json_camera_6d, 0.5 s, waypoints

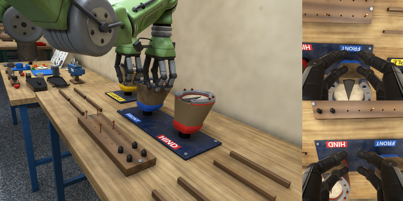R 21 -44 659, -5 94 33, -60 -30 74, 18, tips 18 -17 146, 18 17 147, -18 17 147, -18 -17 147. L -84 -74 761, -5 94 33, -60 -29 74, 18, tips 18 17 147, 18 -17 146, -18 -17 147, -18 17 146. Base. Camera 346, 6 -94 -33
{"right": {"position": [0.021, -0.044, 0.659], "rotation": [-0.799, 0.157, -0.580, -0.598, -0.295, 0.745], "gripper": 0.018, "thumb": [0.018, -0.017, 0.146], "index": [0.018, 0.017, 0.147], "middle": [-0.018, 0.017, 0.147], "ring": [-0.018, -0.017, 0.147]}, "left": {"position": [-0.084, -0.074, 0.761], "rotation": [-0.798, 0.163, -0.580, -0.601, -0.294, 0.743], "gripper": 0.018, "thumb": [0.018, 0.017, 0.147], "index": [0.018, -0.017, 0.146], "middle": [-0.018, -0.017, 0.147], "ring": [-0.018, 0.017, 0.146]}, "base": [0.000, 0.000, 0.000]}

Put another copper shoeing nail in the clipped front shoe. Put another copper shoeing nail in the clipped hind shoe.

{"right": {"position": [-0.073, 0.011, 0.668], "rotation": [-0.798, 0.156, -0.582, -0.600, -0.299, 0.742], "gripper": 0.019, "thumb": [0.018, -0.017, 0.147], "index": [0.018, 0.017, 0.146], "middle": [-0.018, 0.017, 0.147], "ring": [-0.018, -0.016, 0.147]}, "left": {"position": [-0.173, -0.003, 0.770], "rotation": [-0.800, 0.160, -0.578, -0.597, -0.300, 0.744], "gripper": 0.018, "thumb": [0.019, 0.017, 0.147], "index": [0.018, -0.017, 0.146], "middle": [-0.018, -0.016, 0.146], "ring": [-0.018, 0.017, 0.146]}, "base": [-0.001, 0.000, 0.000]}
